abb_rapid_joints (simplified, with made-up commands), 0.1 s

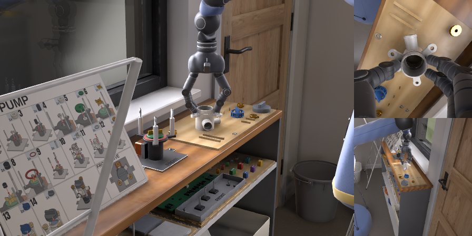R joints 119 28 -113 118 -71 18 148, 656 -75 941, 0 0 -100, 87 49 0, 49, tips 0 -36 177, 15 35 179, -15 35 178. Torso joints 578. Camera -175 1274 1427, 54 -78 -32, -82 -57 0
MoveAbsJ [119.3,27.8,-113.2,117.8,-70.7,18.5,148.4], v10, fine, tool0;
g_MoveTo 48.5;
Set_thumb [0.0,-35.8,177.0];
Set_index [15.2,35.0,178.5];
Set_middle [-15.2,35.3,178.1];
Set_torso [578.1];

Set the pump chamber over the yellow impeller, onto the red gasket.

g_MoveTo 31.6;
Set_thumb [0.0,-28.9,175.3];
Set_index [15.2,28.4,176.9];
Set_middle [-15.2,30.3,177.4];
